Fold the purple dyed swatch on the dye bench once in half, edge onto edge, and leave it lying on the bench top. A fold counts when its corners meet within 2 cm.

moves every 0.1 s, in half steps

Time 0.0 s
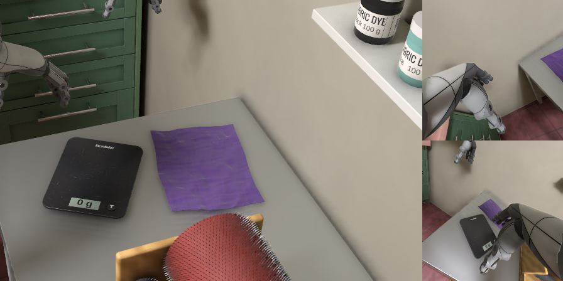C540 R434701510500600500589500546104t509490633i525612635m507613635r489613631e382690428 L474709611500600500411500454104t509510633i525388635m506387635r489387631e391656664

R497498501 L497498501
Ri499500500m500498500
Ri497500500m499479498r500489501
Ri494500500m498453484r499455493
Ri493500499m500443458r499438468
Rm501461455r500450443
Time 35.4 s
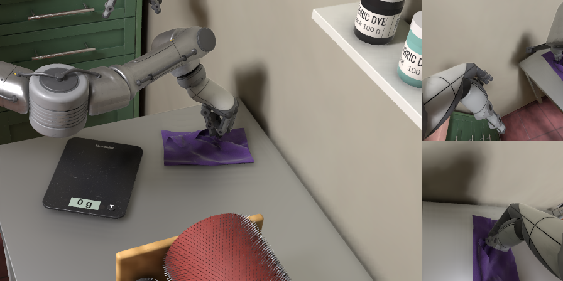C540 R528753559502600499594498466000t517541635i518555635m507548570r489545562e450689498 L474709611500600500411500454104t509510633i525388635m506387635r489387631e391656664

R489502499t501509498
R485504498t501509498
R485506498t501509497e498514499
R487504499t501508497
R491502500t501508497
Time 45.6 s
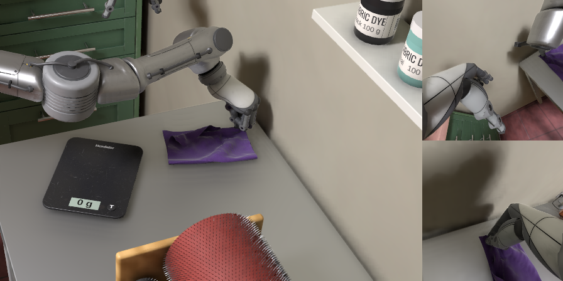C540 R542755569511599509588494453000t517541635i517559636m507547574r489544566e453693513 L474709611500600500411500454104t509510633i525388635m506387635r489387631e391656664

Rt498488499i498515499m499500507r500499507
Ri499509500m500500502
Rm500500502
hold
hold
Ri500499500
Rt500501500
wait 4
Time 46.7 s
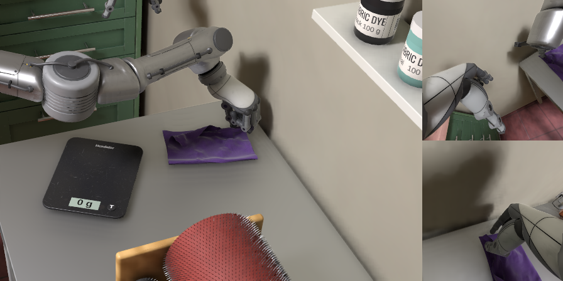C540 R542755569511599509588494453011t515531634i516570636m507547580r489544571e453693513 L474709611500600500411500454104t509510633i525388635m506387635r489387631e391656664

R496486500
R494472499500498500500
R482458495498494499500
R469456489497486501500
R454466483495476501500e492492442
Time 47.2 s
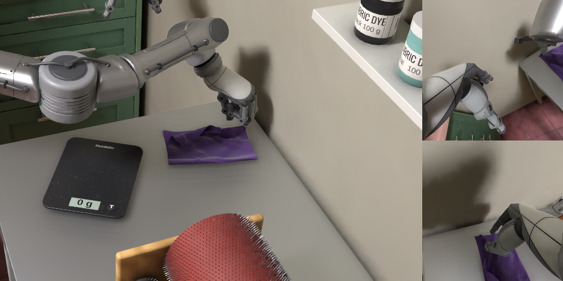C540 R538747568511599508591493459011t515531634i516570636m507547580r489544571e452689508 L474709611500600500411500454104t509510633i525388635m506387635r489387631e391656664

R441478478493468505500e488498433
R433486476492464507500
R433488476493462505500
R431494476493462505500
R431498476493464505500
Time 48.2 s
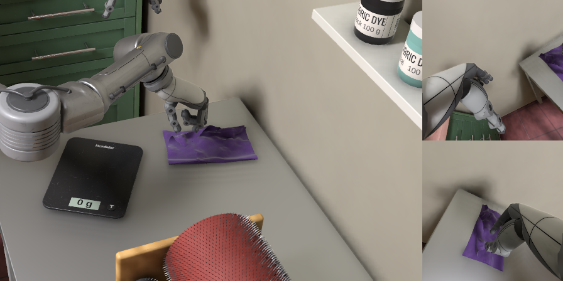C540 R510748556503600500600497509011t515531634i516570636m507547580r489544571e442685477 L474709611500600500411500454104t509510633i525388635m506387635r489387631e391656664

hold
hold
hold
hold
R497506501
R499514502
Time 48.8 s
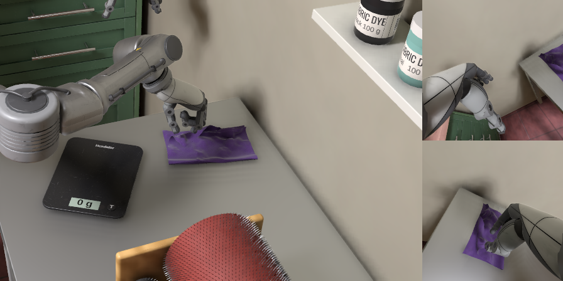C540 R509749556503600500600497509011t515531634i516570636m507547580r489544571e442685476 L474709611500600500411500454104t509510633i525388635m506387635r489387631e391656664

R501522503
R501526503
R499524502
R499518502
R499508502
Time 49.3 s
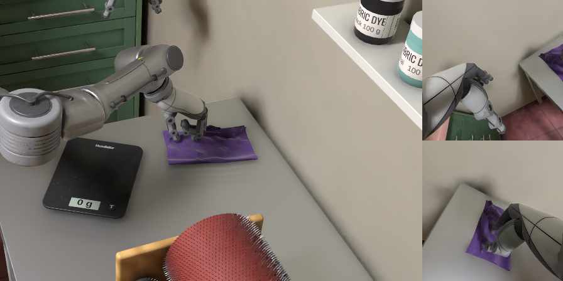C540 R510755556502600500600498509011t515531634i516570636m507547580r489544571e442688477 L474709611500600500411500454104t509510633i525388635m506387635r489387631e391656664

hold
R497498501
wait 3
Rt500503500i500495500
Rt501504500i501494500
Rt501504500i501493500
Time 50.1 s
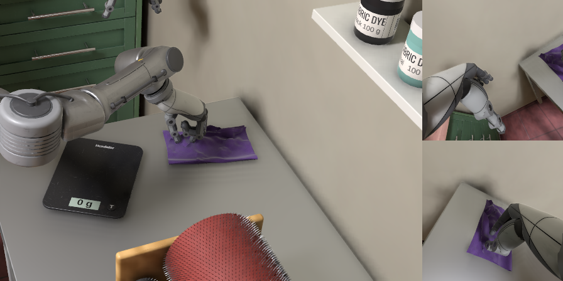C540 R510756556502600500600498509006t516534634i517566636m507547580r489544571e442688477 L474709611500600500411500454104t509510633i525388635m506387635r489387631e391656664

Rt501504500i501494500
Rt501504500i501494500
Rt501504500i501494499
Rt501504500i501494499
Rt500504500i500495499
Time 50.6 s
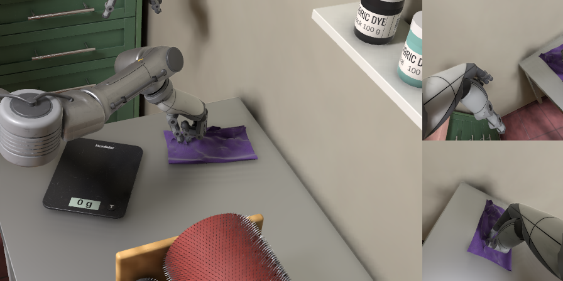C540 R510756556502600500600498509000t517540634i518556635m507547580r489544571e442688477 L474709611500600500411500454104t509510633i525388635m506387635r489387631e391656664

Rt501504500
Rt501505500i500496499
Rt501506500
Rt501507500
Rt501503499
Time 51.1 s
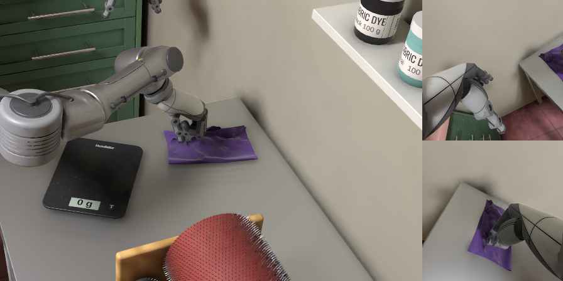C540 R510756556502600500600498509000t517542636i518557636m507547580r489544571e442688477 L474709611500600500411500454104t509510633i525388635m506387635r489387631e391656664

Rt501507498i501496499
Rt501511496i501491497m500500497r500500498
Rt502512496r500500497
Rt502512496m500500496r500500497
Rt502512497m500500497r500500497
Rt502512497m500500497r500500497
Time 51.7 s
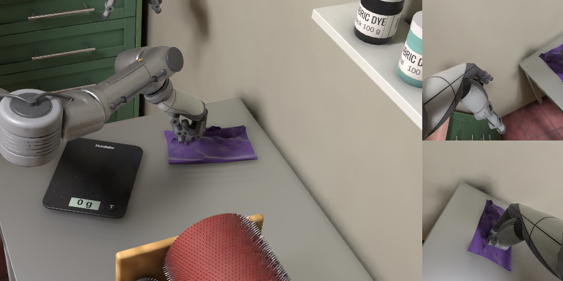C540 R510756556502600500600498509000t517542635i518557636m507547576r489544568e442688477 L474709611500600500411500454104t509510633i525388635m506387635r489387631e391656664

Rt502512497m500500497r500500497
Rm500500497r500501497
R497492501i502490497m500500497r500501497
R496480502m500500497
R492470507m500501498r500501498
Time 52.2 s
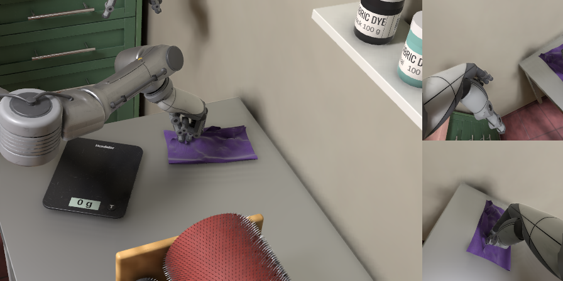C540 R510754556502600500600498509000t517542636i518557636m507547571r489545563e442688477 L474709611500600500411500454104t509510633i525388635m506387635r489387631e391656664

R487470511
R487478511
R492488507
hold
R497498501
hold
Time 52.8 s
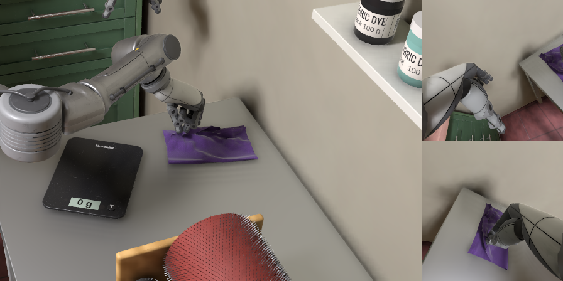C540 R508750558503600500600497509000t517542636i518557636m507548570r489546562e442686478 L474709611500600500411500454104t509510633i525388635m506387635r489387631e391656664

R498498496
R500500484
R501504473
R503510467
R501514473
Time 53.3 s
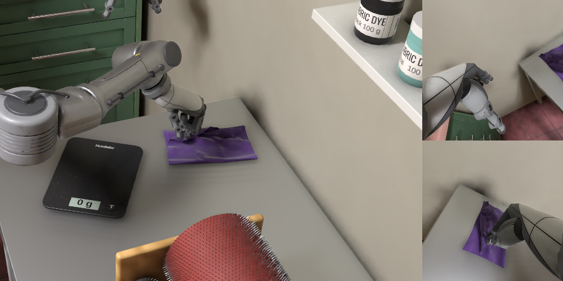C540 R509751553502600500600497509000t517542636i518557636m507548570r489546562e441686475 L474709611500600500411500454104t509510633i525388635m506387635r489387631e391656664

R499518486
R497516498
hold
hold
hold
hold
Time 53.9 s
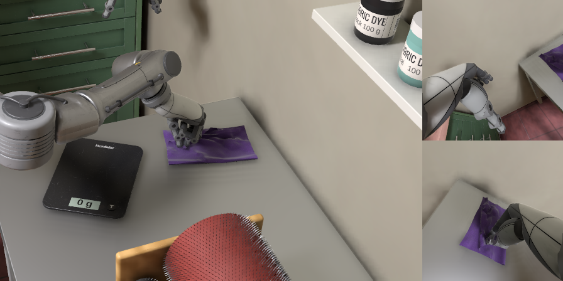C540 R509755551502600500600497509000t517542636i518557636m507548570r489546562e440687474 L474709611500600500411500454104t509510633i525388635m506387635r489387631e391656664

hold
Rt501510497i501492498r500500501
Rt500501498i500501499m500499504r500499504
Rt498491499i498512500m500500507r500499506
Rt498489499i498516500m500500507r500499506
Rt498489499i498515499m500500506r500499505
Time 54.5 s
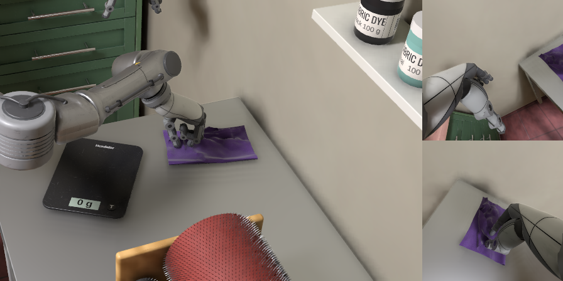C540 R509755552502600500600497509009t516533635i517568636m507548577r489544569e440687474 L474709611500600500411500454104t509510633i525388635m506387635r489387631e391656664

Rt499495499i499507499r500499504
hold
hold
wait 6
R497492501
R497482501
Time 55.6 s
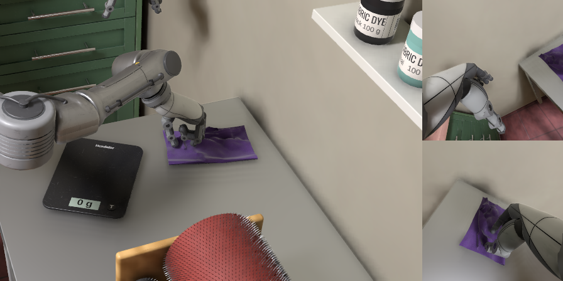C540 R509754551502600500600497509013t515530634i516572635m507547580r489543572e440687474 L474709611500600500411500454104t509510633i525388635m506387635r489387631e391656664

R500468500500502500500
R506456501500504500500
R521458507500512500500
R540472511499522502500
R553482516501530503500
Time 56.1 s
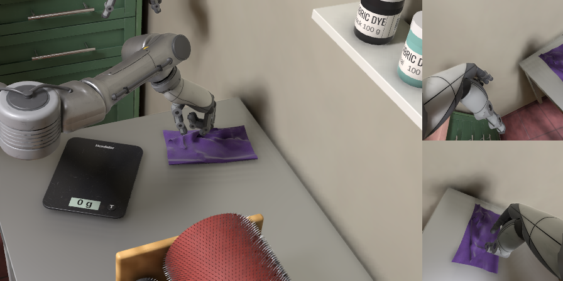C540 R515746553501600500600499498013t515530634i516572635m507547580r489543572e442684477 L474709611500600500411500454104t509510633i525388635m506387635r489387631e391656664

R560488516499534502500
R552490514499530502500
R538492510500522500500
R519494506498514499500
R506496501
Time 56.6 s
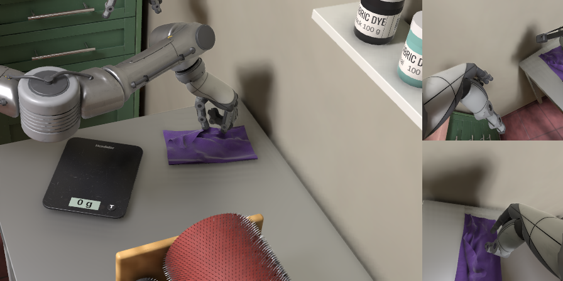C540 R526745555499600500597501478013t515530634i516572635m507547580r489543572e448685490 L474709611500600500411500454104t509510633i525388635m506387635r489387631e391656664

hold
hold
hold
R488500500501494498500t500503500i500498500
R476502498501488498500t500504499i500496499r500500499
R460506493501480498500t501516496i502484496m500500498r500500497
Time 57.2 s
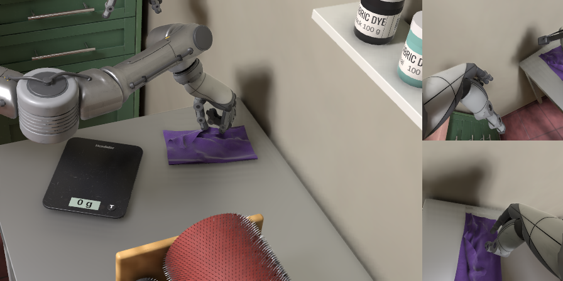C540 R524745555501600500598500482010t516532634i516570635m507547580r489543572e447685488 L474709611500600500411500454104t509510633i525388635m506387635r489387631e391656664

R445508492499474497500t500500501i500499501m499500500r501500500
R439510490499470497500t500504499i501496499r501500500
R439512490501470498500t499493502i499506502m500500501r500500501
R451508493500476500500i499504501
R468506496500484500500
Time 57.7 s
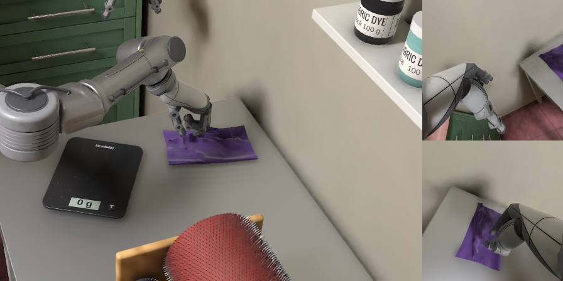C540 R511748553503600500600497505006t516534634i517567635m507547580r489543571e441684475 L474709611500600500411500454104t509510633i525388635m506387635r489387631e391656664

R482502499500492500500
hold
hold
hold
hold
R498504499
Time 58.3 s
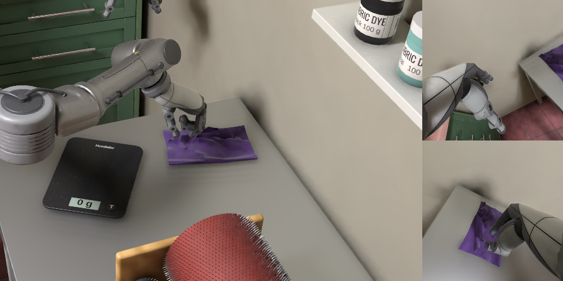C540 R509749553503600500600497509009t516533634i517568635m507547580r489543571e440684474 L474709611500600500411500454104t509510633i525388635m506387635r489387631e391656664

R498512499
R498520499
R498522499
R498522499
R497516498
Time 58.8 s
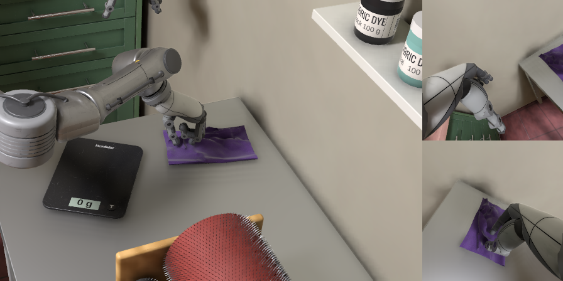C540 R509755552503600500600497509009t516533634i517568635m507547580r489543571e440686474 L474709611500600500411500454104t509510633i525388635m506387635r489387631e391656664

R497508501
R497500501
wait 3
Rt500502500i500499500
Rt501505500i501496500
hold
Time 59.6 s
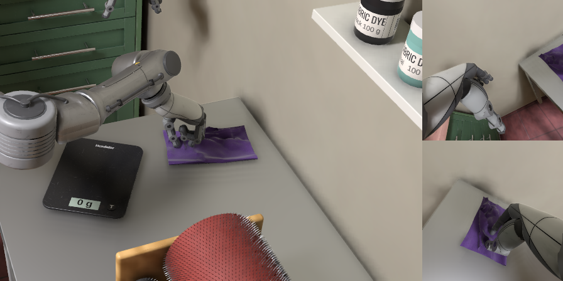C540 R509755552503600500600497509006t516535634i517566635m507547580r489543571e440687474 L474709611500600500411500454104t509510633i525388635m506387635r489387631e391656664

Rt500504500i500495500
Rt501504500i500496500
Ri500495500
Rt501504500i501495500
Rt501504500i501495500
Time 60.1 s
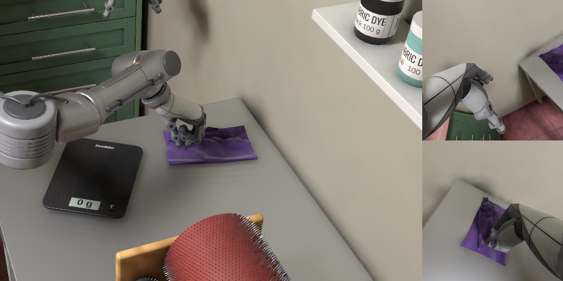C540 R509755552503600500600497509000t517541634i518559636m507547580r489543571e440687474 L474709611500600500411500454104t509510633i525388635m506387635r489387631e391656664

Rt501504500i501495499
Rt501504500i501495499
Rt501505500i501495499
Rt501506500
Rt501507499i500494498
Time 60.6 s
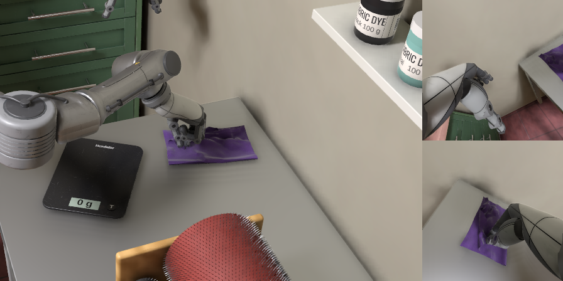C540 R509755552503600500600497509000t517543636i518557636m507547580r489543571e440687474 L474709611500600500411500454104t509510633i525388635m506387635r489387631e391656664

Rt501508498i500493498
Rt501511496i501489496m500500496r500500497
R497494501t501511496
R496488502t501511496r500500497
R494480506t501511496m500500497r500500497
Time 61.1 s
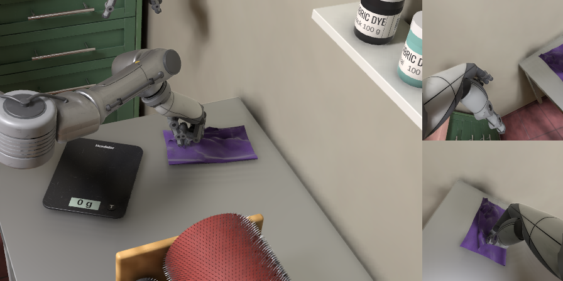C540 R509754552503600500600497509000t517543635i518557636m507547576r489544567e440686474 L474709611500600500411500454104t509510633i525388635m506387635r489387631e391656664

R489474512t501511497m500500497r500500497
R485474514t501511497m500500497r500500497
R485480514m500500497r500501497
R489488512t501511496m500500497
Rt501511496m500501497r500501498
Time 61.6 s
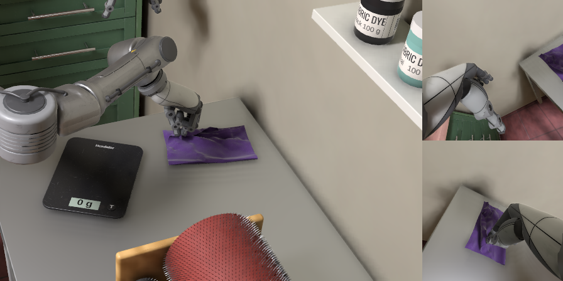C540 R507750555503600500600497509000t517543635i518557636m507548571r489545563e441685475 L474709611500600500411500454104t509510633i525388635m506387635r489387631e391656664

Rt501511497r500501499
Rt501511497r500501499
Rt501511497
Rt501511496
R494496503496498500500t501511496
R490498510489494499500t501511496
R483498518479488497500t501511497
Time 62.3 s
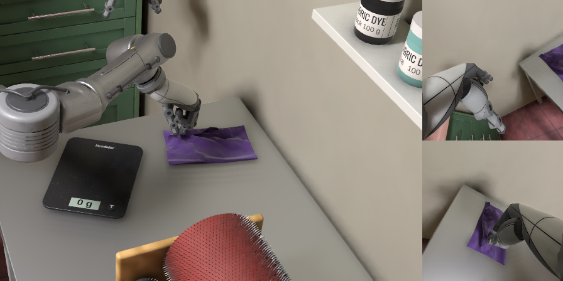C540 R506750556503600495599497512000t517543635i518557636m507548569r489546562e442685476 L474709611500600500411500454104t509510633i525388635m506387635r489387631e391656664

R478500522471484498500t501511497
R473502526468482496500t501511497
R473508526466482495500
R473512526468484496500t501511496
R479512520474488497500t501511496
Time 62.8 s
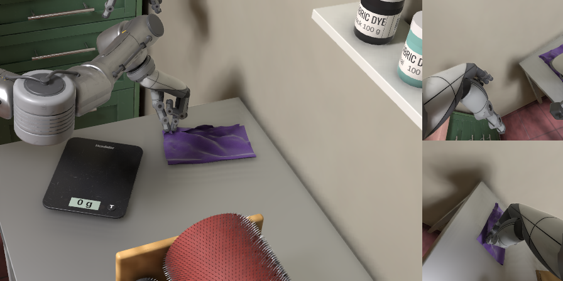C540 R501752561509595469596499527000t517543635i518557636m507548569r489546562e447684486 L474709611500600500411500454104t509510633i525388635m506387635r489387631e391656664

R485510514483492497500t501511497
Rt501511497
R496500502497498501500t501511497
Rt501511496
Rt501511496
Rt501509497i502491497m500500501r500500501
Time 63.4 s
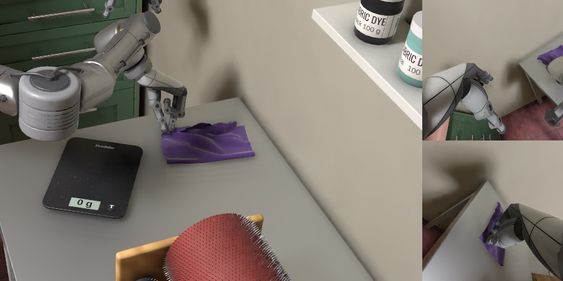C540 R500753562511593464595500530000t517543635i518557636m507548569r489546562e448685490 L474709611500600500411500454104t509510633i525388635m506387635r489387631e391656664

Rt500500498i500500499m500499504r500499504
Rt498489499i499512500m500498508r500498507
Rt497485499i498516499m500499508r500498507
Rt498486500i499515500m500498504r500499506
Rt499493500i499507500m500500502r500500503
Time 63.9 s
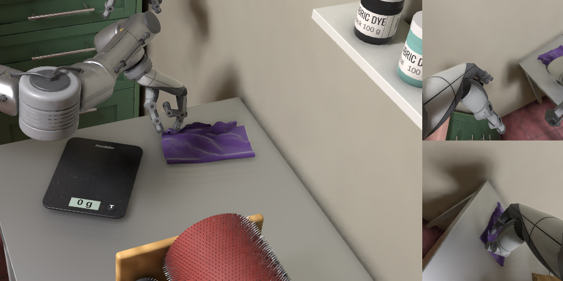C540 R500753562511593464595501530013t515530634i517572635m507546578r489543570e448685490 L474709611500600500411500454104t509510633i525388635m506387635r489387631e391656664

Rm500501502
hold
hold
hold
hold
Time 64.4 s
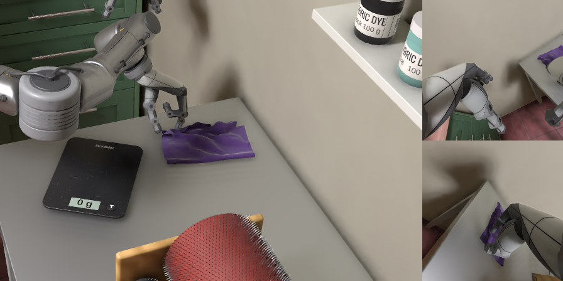C540 R500753562511593464596501530017t515527634i516574635m507547580r489543571e448685490 L474709611500600500411500454104t509510633i525388635m506387635r489387631e391656664

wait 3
R496492502
R495480504
R496468507503502499500
R501464505509506500500
R507464504519510504500
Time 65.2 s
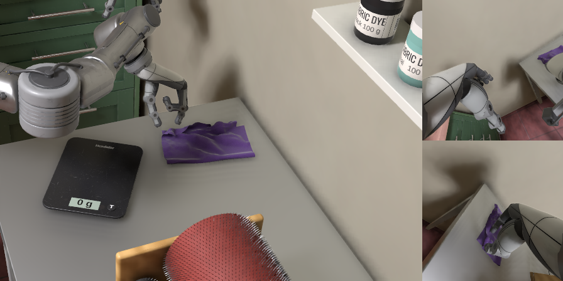C540 R500749563510594467596500528017t515527634i516574635m507547580r489543571e448683490 L474709611500600500411500454104t509510633i525388635m506387635r489387631e391656664

R512470500527514506500
R515478497531518506500
R516482496534518505500
R515482497531518506500
R513484498527514506500
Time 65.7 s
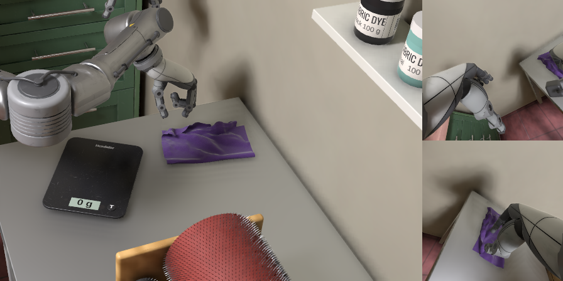C540 R504743564502600491599500514017t515527634i516574635m507547580r489543571e445683483 L474709611500600500411500454104t509510633i525388635m506387635r489387631e391656664

R508490498519510504500
hold
R497496501503502499500
hold
R497498501
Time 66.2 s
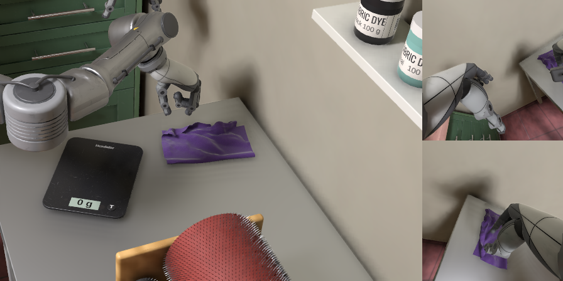C540 R505742564500600500600500509017t515527634i516574635m507547580r489543571e444683481 L474709611500600500411500454104t509510633i525388635m506387635r489387631e391656664

hold
hold
R497500501
hold
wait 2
R507502500500506500500t501504500i500497500
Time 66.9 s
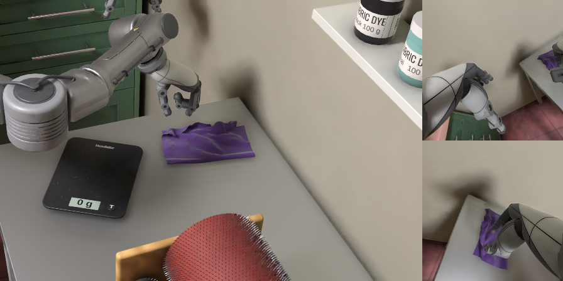C540 R505743564500600500600500509017t515527634i516574635m507547580r489543571e444683481 L474709611500600500411500454104t509510633i525388635m506387635r489387631e391656664

R519506499500512500500t501506500i500495500
R531510499499516502500i500495500
R538512498499520502500t501504500i501494500
R540512498502524501500t501504500i501494500
R540512498500524500500t501504500i501494500
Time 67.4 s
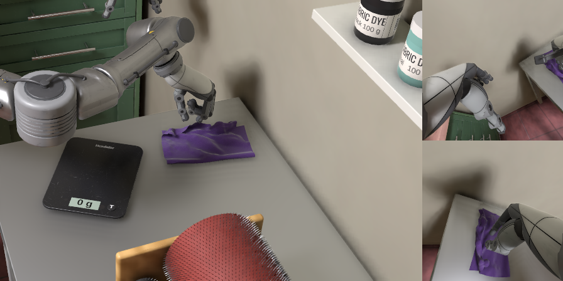C540 R514746563498600501600502491004t516535634i517565636m507547580r489543571e447686487 L474709611500600500411500454104t509510633i525388635m506387635r489387631e391656664

R531516499500520500500t500504500i500494500
R521520500500514500500t500504500i500495500
R512520500t501504500i501494500
R504520500t501504500i501494500
R497520501t501504500
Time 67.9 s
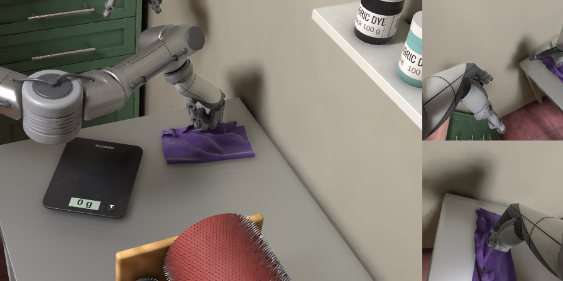C540 R519752563497600501599503483000t517541634i518556636m507547580r489543571e449689492 L474709611500600500411500454104t509510633i525388635m506387635r489387631e391656664

R497520501t501504500
R497518501t501505500
R497516501t500505498i500495498m500500499r500500499
Ri500496499m500500497r500500497
Rt501512496i502486495
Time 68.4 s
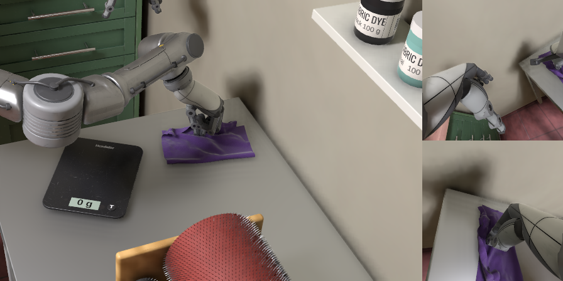C540 R519756563498600501599502483000t517541635i518553635m507547578r489543569e448691493 L474709611500600500411500454104t509510633i525388635m506387635r489387631e391656664

Rt503528489i505474487m500500497r500500497
R497498501t505541479i508462476m500500497r500500497
Rt506541478i509462475m500500497r500500497
Rt506541478m500500497r500500497
Rt506541478m500500497r500501497
Rt506541478m500500497r500501497
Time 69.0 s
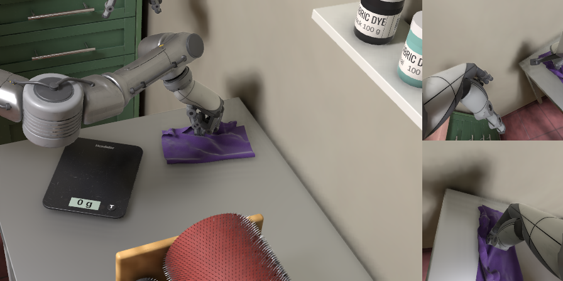C540 R519756563498600501599502483000t517542635i519552634m507548573r489544564e448691493 L474709611500600500411500454104t509510633i525388635m506387635r489387631e391656664

Rt506541478m500500497r500501497
Rt506541478m500500497r500501498
Rt506541478m500501497
Rt506541478r500502499
Rt506541478
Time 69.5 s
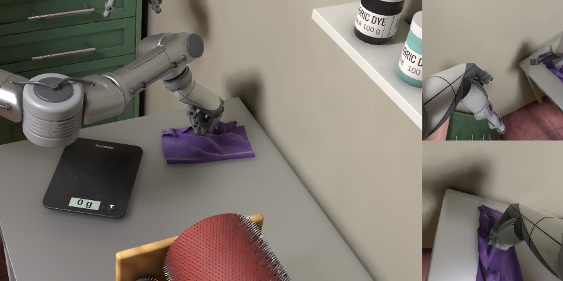C540 R519756563498600501599502483000t517543635i519552634m507549568r489547560e448691493 L474709611500600500411500454104t509510633i525388635m506387635r489387631e391656664

Rt506541478
Rt506541478
Rt506541478
Rt506541478
Rt506541478
Rt506541478
Rt506541478
Rt506541478
R493498500t504535483i507469481m500500501r500499501
R489500503t499506497i501497498m500499505r500498504
R486500504t494469501i497535503m500498508r500499507
R486500504t493459500i497546501m500500507r500498509
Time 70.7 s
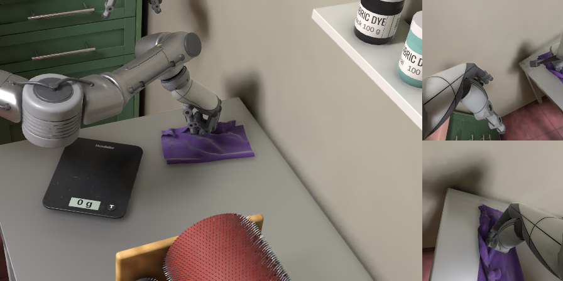C540 R517756564498600501599502483011t515529636i517566636m507547575r489545566e448691492 L474709611500600500411500454104t509510633i525388635m506387635r489387631e391656664

R486500504t493455497i498547499m500500507
R487504502t496477496i500537494m500499504
R489502503t499494499i501512497m500500503
R489498503t500510502i500488502m500500499r500500499
R489494503t501503501i500493503m499500500r500500501
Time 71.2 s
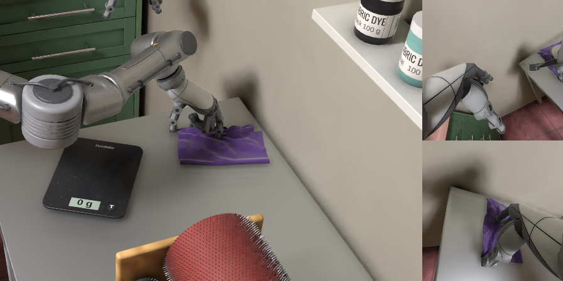C540 R515756564498600501599502483055t511503635i516602635m507547579r489544570e448691492 L474709611500600500411500454104t509510633i525388635m506387635r489387631e391656664

R487496502i500496502r500500501
R490498501m500500501
R492498502
R492498502
R490498501
